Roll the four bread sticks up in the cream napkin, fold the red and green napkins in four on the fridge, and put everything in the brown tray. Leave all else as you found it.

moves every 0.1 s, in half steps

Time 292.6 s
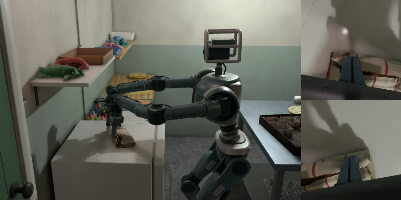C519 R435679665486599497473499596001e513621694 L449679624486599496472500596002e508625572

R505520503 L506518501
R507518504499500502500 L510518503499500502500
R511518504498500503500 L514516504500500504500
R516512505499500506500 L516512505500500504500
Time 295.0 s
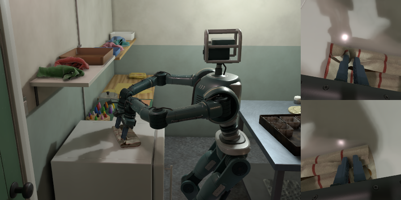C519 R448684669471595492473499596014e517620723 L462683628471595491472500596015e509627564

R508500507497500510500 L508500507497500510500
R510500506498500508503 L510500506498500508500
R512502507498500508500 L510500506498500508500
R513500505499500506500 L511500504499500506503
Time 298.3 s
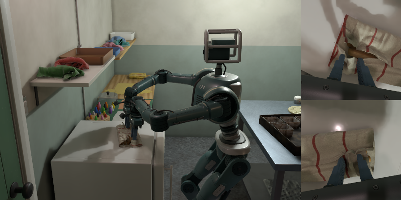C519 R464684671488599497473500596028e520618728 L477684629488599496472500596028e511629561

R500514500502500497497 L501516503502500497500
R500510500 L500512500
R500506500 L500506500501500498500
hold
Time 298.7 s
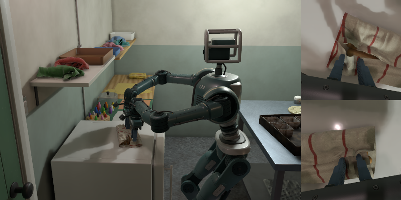C519 R464685671489599498472499596025e519619727 L477685630490599497472500596028e511630561

hold
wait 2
R499502502501500498497 L500504500498500499496
hold
hold
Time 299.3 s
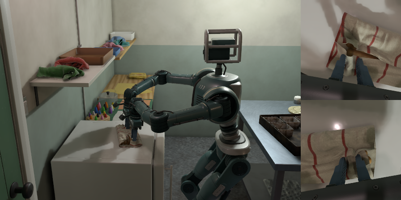C519 R464686672489599498473499596022e519619727 L477685630490599497472500596024e511630561

R501500498
R503500499500500500496 L501504498500500500496
L500504500
hold
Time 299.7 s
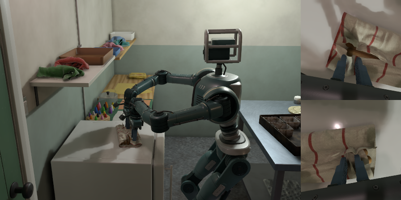C519 R464686672489599498472499596018e519619727 L477685630489599498473499596020e511630561

hold
R499502502500500500496 L501504498498500499496
hold
hold
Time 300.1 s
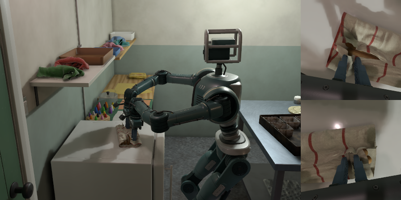C519 R464686672489599498472499596014e519619727 L477685630490599498473499596016e511630561

R502502501500500500496 L501504498498500499495
L500504500
hold
hold
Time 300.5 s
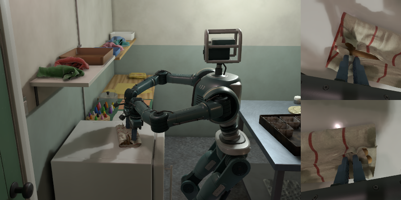C519 R464686671489599497472499596010e519619728 L477685630490599498473500596012e511630562

R499502502500500500497 L500502500498500499497
R501502503500500500506
hold
hold
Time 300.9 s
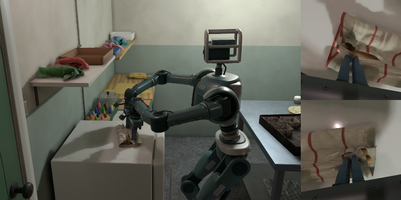C519 R465686672489599497472500596007e519619728 L477685630490599497473500596008e511630562

R500502500500500500497 L500502500500500500497
hold
R502502501500500500506
hold
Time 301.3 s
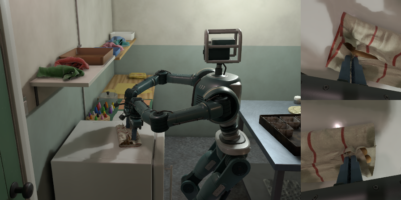C519 R465686672489599497473500596003e519619728 L477685630490599497472500596005e511630562

hold
L499502502500500500508
R499502497500500500497 L499502502500500500492
R501502498 L499502502500500500497
hold
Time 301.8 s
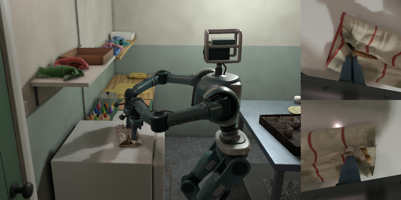C519 R465686672489599497473500596000e519619728 L476685630490599497472500596002e510630562

hold
hold
L500502500500500500497
hold
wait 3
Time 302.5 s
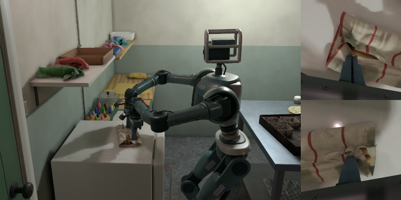C519 R465686672489599497473500596000e519619728 L476685630490599497472500596002e511630562

R505500503 L503498502
R511496504 L508492502499500502500
R518490506500500504500e509486517 L511484504498500503500
R520484505499500506500 L514478504499500506500
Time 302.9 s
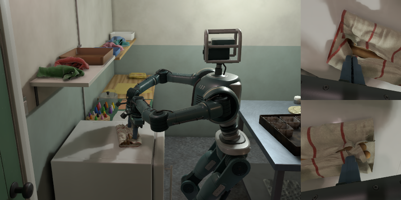C519 R468684673487599497473499596000e521618731 L478683631488599496472500596002e510629562

R518480506498500508500 L516476505498500508500
R514476504497500510500 L514474504497500510500
R508474502497500510500 L510474503497500510500
R504472500497500510500 L505474503498500508500
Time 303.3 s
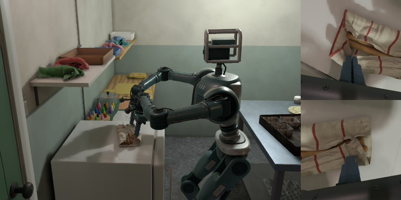C519 R470679673480598495473499596000e523615736 L481678632481598495472500596002e510627562

R498472499498500508500 L498474499498500508500
R494472499499500506500 L494472499
R492478498 L492478498498500503500e498480503
R494484499499500502500 L494486499498500503500
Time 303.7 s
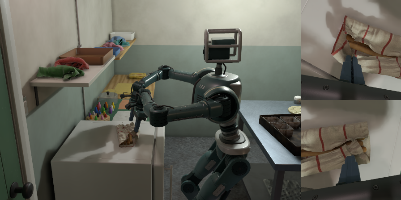C519 R469674673477597494473499596000e524613737 L480672632477597493472500596002e510623562

L496492500
R498498499
R498500499
hold
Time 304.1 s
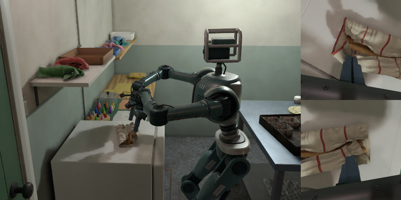C519 R469673673476597494473499596000e524612737 L479672632477597493472500596002e510622562

R500502500500500500510
R495506497501500498509
R491512492502500497517
R485520489502500492500
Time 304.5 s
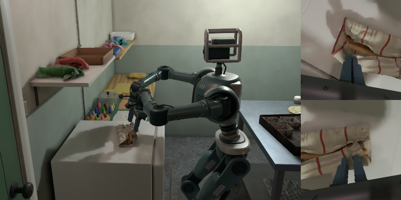C519 R468675672478597495473499596018e523613735 L480672632477597493472500596002e510622562

R483524490503500490516
R486526492503500490500
R490526494503500490500
R490526497501500491500
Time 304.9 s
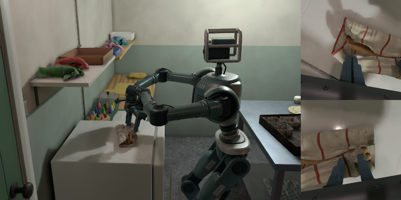C519 R465680670486599497473499596029e520616729 L480672632477597493472500596002e510622562

R494526499502500492500
R497524498501500494500
R498518499502500497500
R500514500501500498500
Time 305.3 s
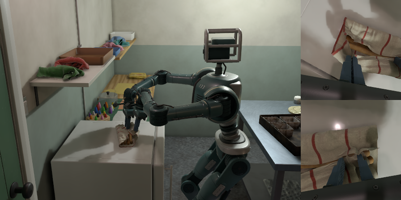C519 R464685670490599498472499596029e519619726 L480672632477597493472500596002e510622562

R500512500501500498500
R499508502
R499508502
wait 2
R499508502501500498497
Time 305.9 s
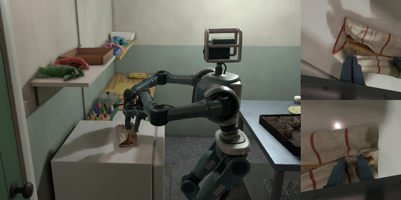C519 R464686670490600498472499596029e518619726 L480672632477597493472500596002e510622562

hold
hold
hold
R501506503500500500496
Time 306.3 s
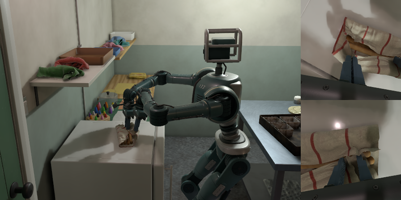C519 R464686670491600498472500596026e518620725 L480672632477597493472500596002e510622562

hold
hold
hold
R501506503502500501496
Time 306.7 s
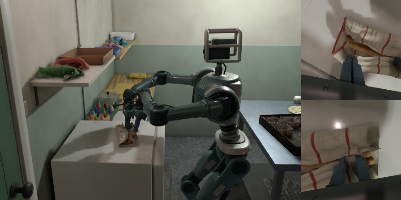C519 R464686670491600497472500596019e518620726 L480672632477597493472500596002e510622562

hold
hold
hold
R500506504500502500496
hold
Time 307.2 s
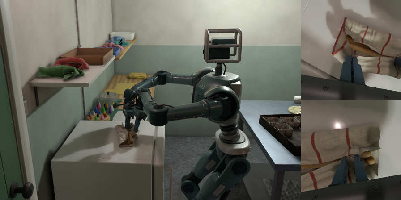C519 R464686670491600497472500596016e518619726 L480672632477597493472500596002e510622562

hold
hold
R500506504503500499496
hold
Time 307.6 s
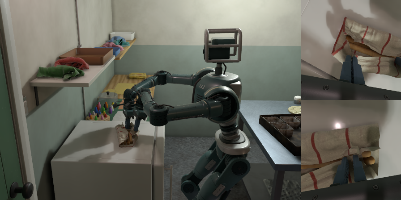C519 R464686670491600498472500596012e518619726 L480672632477597493472500596002e510622562

hold
hold
R500504504500500500497
R500504504500500500505
hold
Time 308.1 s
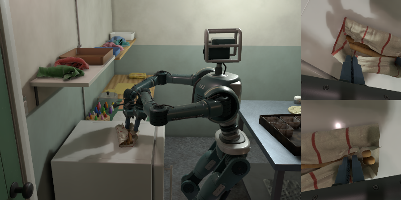C519 R464686670491600497472500596008e518620726 L480672632477597493472500596002e510622562

hold
R500504504503500499505
hold
R500506504502500501509
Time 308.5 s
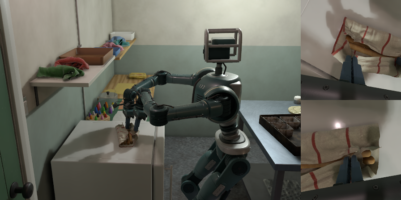C519 R464686670491600498472500596004e518619725 L480672632477597493472500596002e510622562

hold
R500504504500500500492
hold
hold
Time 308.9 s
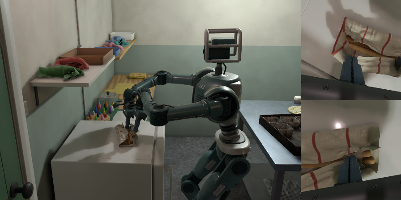C519 R464685670491600497472500596002e518619726 L480672632477597493472500596002e510622562

hold
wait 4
R503500506502500501500e501492505
R508494510501500503500e506484513
R510488511500500507500e510486522
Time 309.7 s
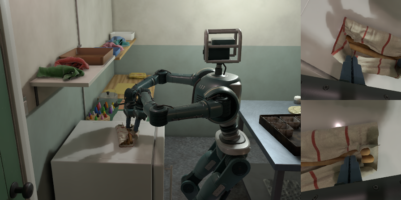C519 R465685670489599497472500596001e519618727 L479672632477597493472500596002e510623562

R511480509499502509500
R513476510498502508500
R511474509498500508500 L499498497
R507472509498500511500 L497498498
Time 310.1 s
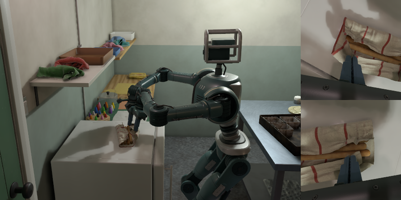C519 R468679672483598495472500596001e521616732 L479672632477597493472500596002e510623562

R506472506498500511500 L495498497
R504474505498500508500 L495496497
R500474504499500506500 L495496497
R496478502500500504500 L495498497
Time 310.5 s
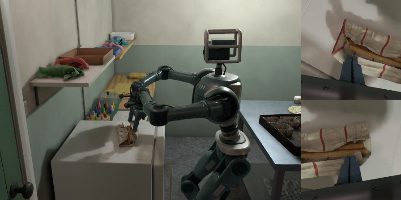C519 R468674672477597494473500596001e524613736 L478671631477597493472500596002e510622562

R497484501501500503500 L497498498
R499492502
hold
hold
hold
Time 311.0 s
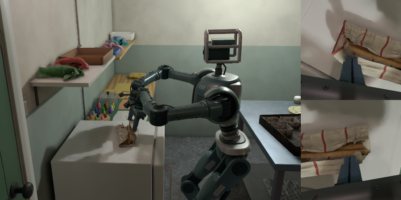C519 R468672672476597494473500596001e524612736 L478671631477597493472500596002e510622562

R494496499 L497498498
R486490496501500498500 L490494497501500498500
R480486495 L484492495500500496500
R475486495502500497500 L481492493500500496500
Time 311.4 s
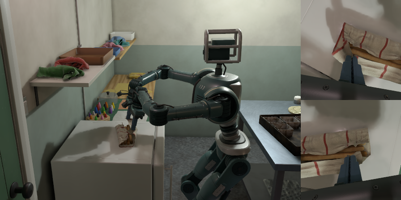C519 R465670672477597494473500596001e523612734 L475670630479597494472500596002e510622562

R474490494502500497500 L481494493500500496500
R473496491502500497500 L479498492502500497500
R472502493503500495500 L475502492500500496500
R472508493501500494500 L473508491501500494500
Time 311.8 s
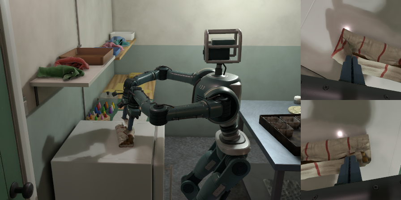C519 R459669670481598495473500596001e520612728 L470669629482598495472500596002e510622562

R470512492501500494500 L473512491501500494500
R472514493503500495500 L471514490501500494500
R474514494503500495500e488502465 L473516491501500494500
R475516495503500495500 L476516493501500494500
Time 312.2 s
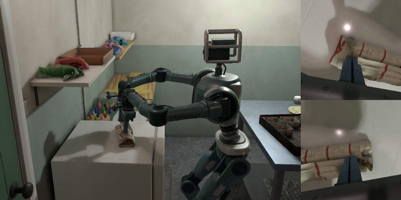C519 R453672668486599496473500596001e517613721 L465673627487599496472500596002e509623564

R476518493503500495500 L478518494500500496500
R480522495503500495500 L479522492500500496500
R480524495502500497500 L481526493500500496500
R481526496500500496500 L482526494503500495500
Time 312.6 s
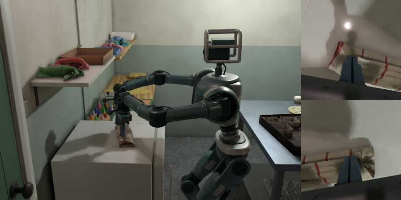C519 R448677667490599498473500596001e514616713 L460677626491600497472500596002e509625566

R484528495501500494500 L482528494503500495500e498504508
R486526496503500495500 L487526495501500494500e499506509
R489520498502500497500 L490522497500500496500e498506511
R496514500502500497500 L495516497e499506506
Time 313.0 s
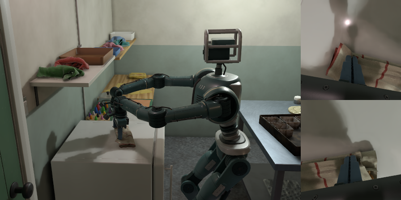C519 R446682666494600498473500596001e513620706 L458682625495600498472500596002e509627568

R500510500
hold
R499500502
L500500500
R499500502500500500510 L500500500499500497510
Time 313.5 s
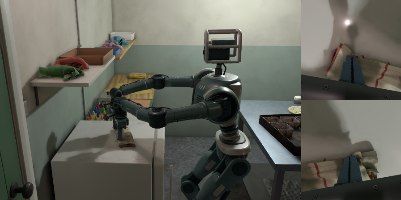C519 R446683666494600499473500596001e513621704 L458683625494600499472500596002e509627568

R499500502500500500507 L499500497499500497507
R498500503500500500509 L500500496500500500511
R497500505 L501500494
R498500508499500502518 L502500492499500502512
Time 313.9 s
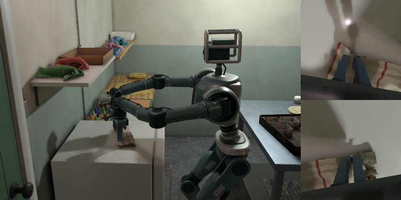C519 R445683667494600499473500596016e513621704 L458683624495600498472500596017e509627567

R499500509 L502500492
R498498508501498503507 L503498495501502503504
R498494503501490503500 L504494493502508504500
R501490503501482503506 L504490489502516504500
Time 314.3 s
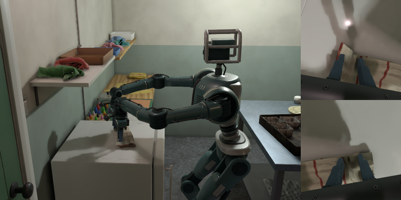C519 R445682669493600499470499595032e513620707 L458682623493600499475499597030e510627564

R504480500501474503500 L506480485503526506500
R506472497502466504506 L510472483505534507503
R509472493503464502500 L514472480508536507500
R509478493503464502508e502482508 L515480479506536506504
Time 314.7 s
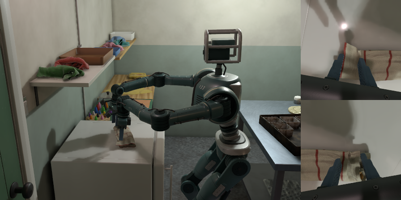C519 R446677668491600498449497586044e514618709 L460677619488599505497495600033e512626556

R510484492502464501500 L513488478507534509500
R512490491503466499507 L513494478508534510505
R512494488504466498500 L515498474508536510500
R511494485503464499507 L516498472507536509504
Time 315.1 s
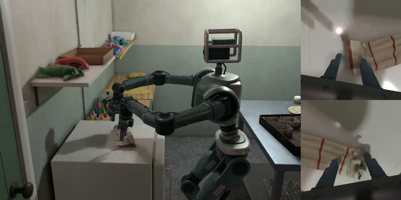C519 R449675666492600498428496570059e514616710 L463676614484598514524491597042e517627545

R514494485503464499500 L518496473508534510500
R515496486505466499508 L518498473508534510504
R515496483505464499500 L518500473508534510500
R513498482503464499507 L517498475509534508504
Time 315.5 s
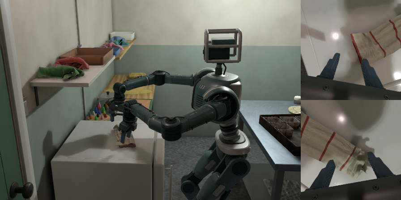C519 R452674663493600499412494548074e514616709 L467675608482595524549488586050e523628535

R512498484503466499500 L517498475509534508500
R514498485503466499507e499492495 L516498477508534510505
R515500483502466497500 L513498478509534512500e531500467
R512500484502466497506 L511500481510532515506
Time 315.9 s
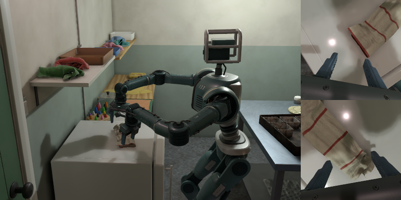C519 R454673659494600499403495523088e514615708 L471675603482592535570487570059e531629528

R512500484502468497500 L510502483510532515500
R511502485501468498506 L512504484511532516505
R511502485501468498500 L511504485511530516500
R511504485504466498507 L511506485511530516505
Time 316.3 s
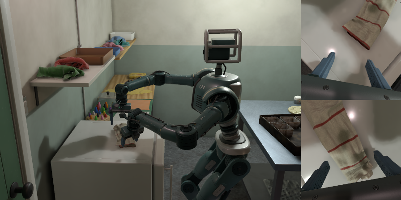C519 R457674656497600499400497499100e513615707 L473675599481586546586492551070e538631521

R512504484504468498500 L508508486511530516500
R512504484502468497503 L507508488513530517500
R510504487501474498500 L505508491511524513500
R507504492501484498500 L504506493506516510500
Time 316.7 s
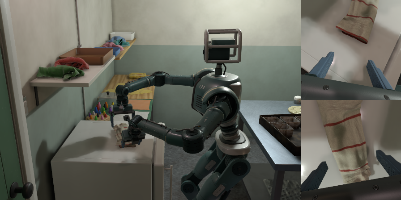C519 R459674653499600500403499476110e513616704 L475677597482580558595498532075e543633518

R504502498501492498500 L502502497501508505500
L503500499502504501503
hold
hold
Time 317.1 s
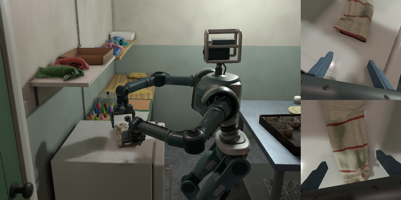C519 R460675652499600501404500472110e513616704 L475677597483578560596500528078e544633518

hold
hold
R500508500500502500500
R503516499500504500494
R503524499500506500500
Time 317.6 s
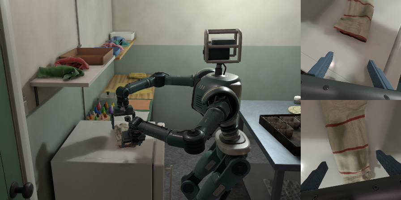C519 R460677652499600501403500474106e513617704 L475677597483579559596500528078e544633518

R503528499500508500492
R502528501500508500497e501508503
R502526501500506500500e500506500
R502524501
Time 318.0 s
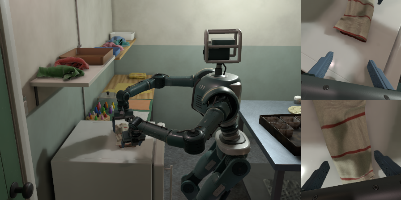C519 R460683652499600501402500479101e513619704 L475677597483579559596500528078e544633518

R501524498
R500522500
R500520500
R500520500
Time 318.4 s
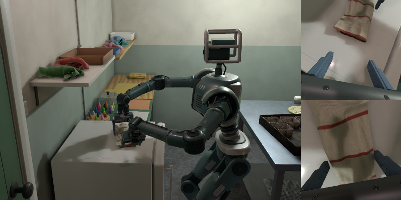C519 R460688652499600501402500479101e513622704 L475677597483579559596500528078e544633518

R500518500
R500516500
R498514499
R498510499
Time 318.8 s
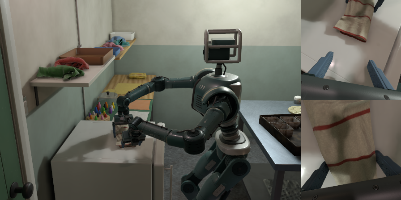C519 R460691652499600501402500479101e513624703 L475677597483579559596500528078e544633518

R500506500
hold
hold
hold
R500500500499500502497
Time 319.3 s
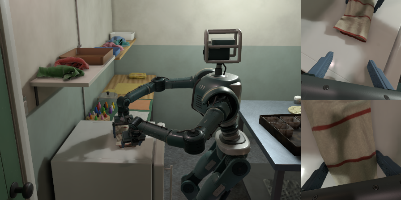C519 R460691652499600501402499479101e513624703 L475677597483579559596500528078e544633518

hold
R500500500500500500497
hold
R500500500500500500497
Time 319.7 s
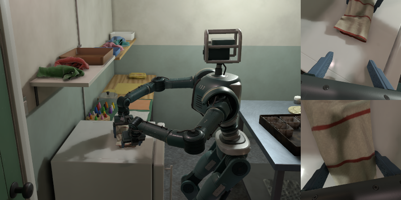C519 R460691652499600501402499479092e513624704 L475677597483579559596500528078e544633518

hold
R500500500500500500497
hold
hold
hold
